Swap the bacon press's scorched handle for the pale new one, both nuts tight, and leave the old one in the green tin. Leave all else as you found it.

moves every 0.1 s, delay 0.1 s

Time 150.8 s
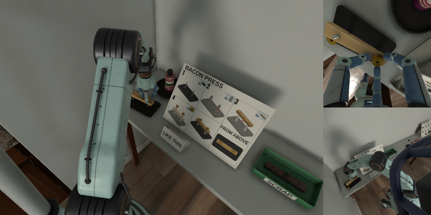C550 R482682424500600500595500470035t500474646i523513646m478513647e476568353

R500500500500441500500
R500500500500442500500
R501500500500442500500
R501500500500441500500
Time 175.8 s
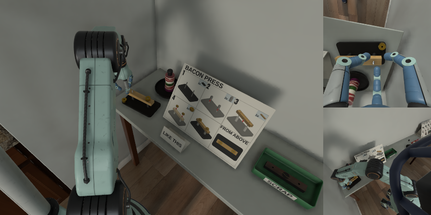C550 R451675433500600500440500580037t500473647i523514646m477513647e461573357

R493516503500468500500
R498512500500484500500
R500507500501494501500
R500503500
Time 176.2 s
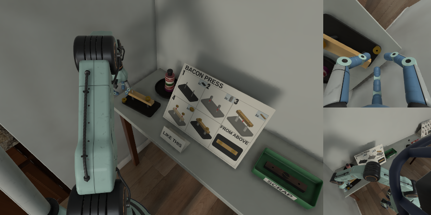C550 R448681434500600500413500549037t500473647i523514646m477513647e460576359

R500501500500500500500
hold
hold
hold
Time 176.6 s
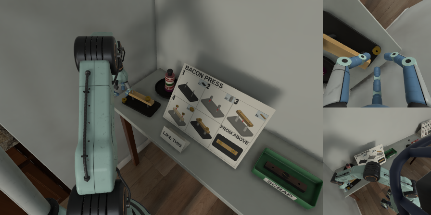C550 R448682434500600500413500549037t500473647i523514646m477513647e459576359

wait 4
R500501499
hold
R500500500
hold
hold
R500506500
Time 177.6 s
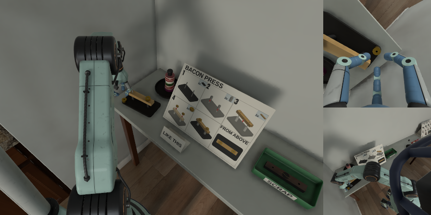C550 R448682434500600500413500549037t500473647i523514646m477513647e460576359

R501515499
R501524498
R500528499
R500524500
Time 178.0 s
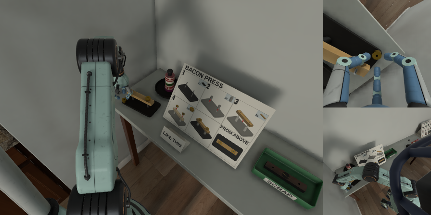C550 R449690433500600500413500549037t500473647i523514646m477513647e459579361

R500514500
R500507500
hold
hold
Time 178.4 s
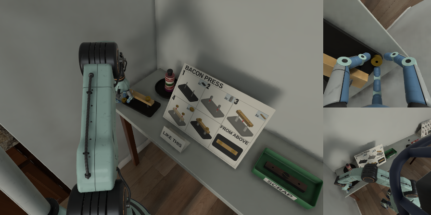C550 R449695434500600500413500549037t500473647i523514646m477513647e459583363

Rt500501500i500499500m501499500
Rt500511500i490494500m510495500
Rt500503499i496498499m505498498
Rt500503500i497498500m504498500
Rt500501500i499499500m501499500
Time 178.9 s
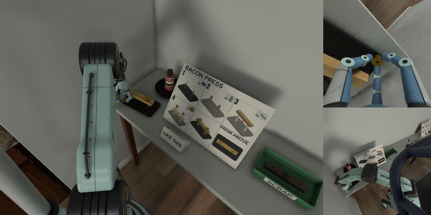C550 R449695434500600500413500549027t500478646i519511646m482510646e459583363

Rt500506499i493496498m507496498
Rt500510497i488493495m512493495
Rt500508497i490494495m510494495
R500498500
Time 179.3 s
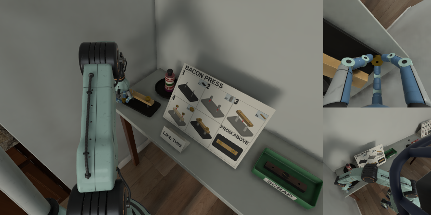C550 R449695434500600500413500549023t500481647i517510646m484509646e459583363

R500491500
R500483500t500508496m509495495
R500475500i490494495m510495495
R500471500
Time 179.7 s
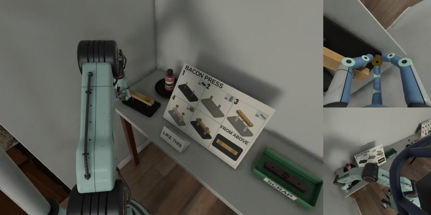C550 R449689434500600500413500549022t500481646i517510646m484509646e459579361

R500474500500498500500m510494495
R500480500500494500500t500509497
R500484500499482500500i489493495
R501485501499468500500t500509496i489493494
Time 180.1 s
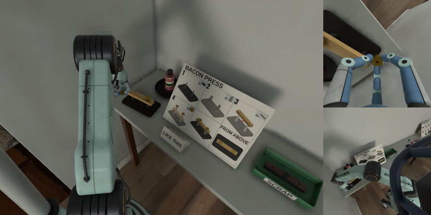C550 R449680433500600500409500542022t500481646i517510646m484509646e460575359

R502487501500458500500t500510495i488493494m512493494
R504488501500451500500i487492493
R507489502500448499500
R509491503500448500500
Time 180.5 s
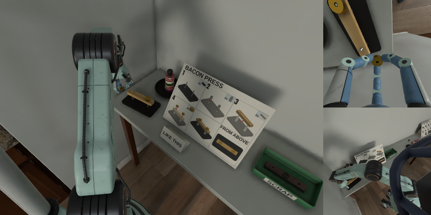C550 R450674434500600500405500468022t500481646i517510646m484509646e461572357

R511494504500448500500
R512497504500449500500
R513500504500451500500
R513501504500455500500
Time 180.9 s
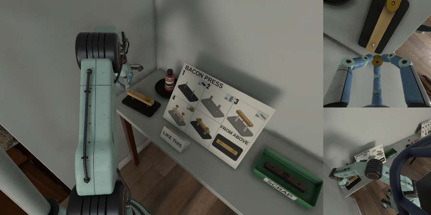C550 R456672436500600500455500411022t500481646i517510646m484509646e463573357

R511500504500469499500
R508500503500482499500
R505500502500492500500
hold
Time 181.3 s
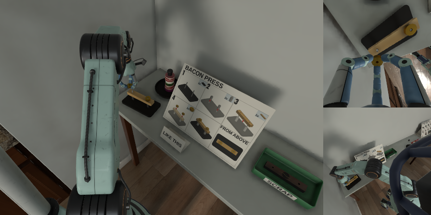C550 R459672437500600500486500401022t500481646i517510646m484509646e465574358

R501500500500500500500
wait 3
Ri488491494m513494494
hold
hold
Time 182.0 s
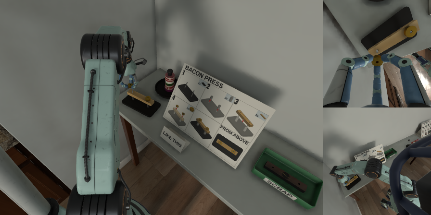C550 R460672437500600500486500401022t500481646i517510646m484509646e465574358

R500501500500499500500
R501504500
R501505500
R502505501
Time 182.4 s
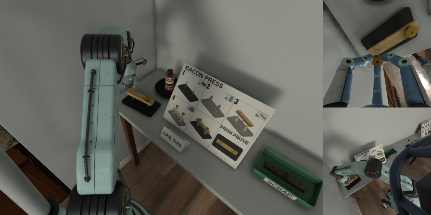C550 R460673437500600500487500401022t500481646i518509646m485510646e465575359

R502505501i487492493m511493494
R501505501
R501505500
R501506500
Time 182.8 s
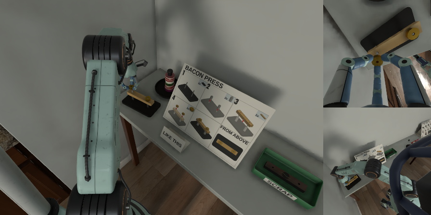C550 R460676438500600500487500401022t500481646i517509646m485509646e465576359

R501506501
R501505501
R500505500
R500505499
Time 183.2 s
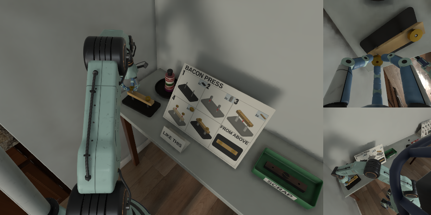C550 R461678438500600500487500401022t500481646i517509646m485509646e465577360

R500506499
R500506500
R500505500
R500505500
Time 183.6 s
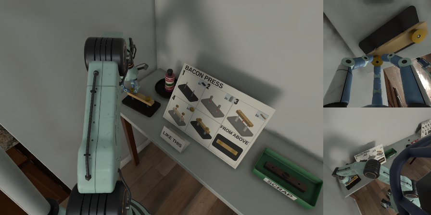C550 R461680438500600500487500401022t500481646i517509646m485509646e465578361

R500504500
hold
R500500500
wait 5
R500500500500506500500
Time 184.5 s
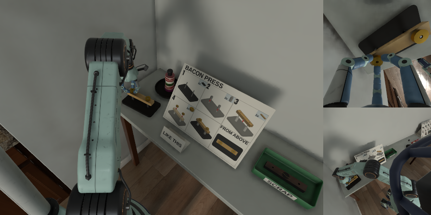C550 R461682438500600500487500401022t500481646i517509646m484509646e465579361

R500500500500515500500
R500500500500533500500i487492493m510492495
R500500500500550500500
R500500500500557500500
